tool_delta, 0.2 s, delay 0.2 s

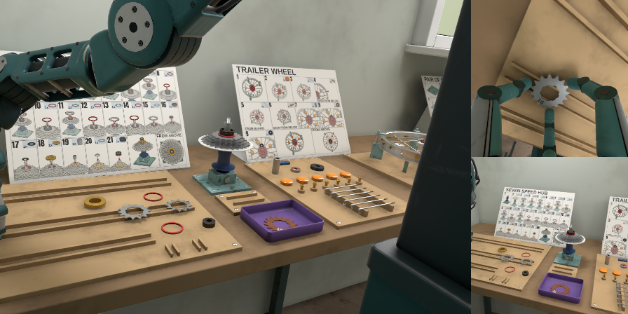R -378 346 557, 0 100 0, 84 0 54, 68, tips 0 -43 152, 37 21 153, -36 21 153. Base. Camera 367, 4 32 95, 99 -11 0

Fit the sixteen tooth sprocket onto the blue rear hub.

R500500500500500500479t500508500i492496500m508496500
